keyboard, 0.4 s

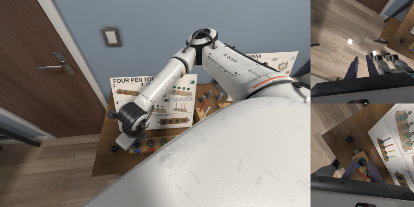R -93 493 172, -12 99 8, 56 0 83, 44. L -491 259 -85, 0 100 0, 76 0 65, 30. Base. Head -34 51. Camera 567, 0 77 63, 100 0 0

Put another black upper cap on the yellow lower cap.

R> d4 r30 w1 k4 l5
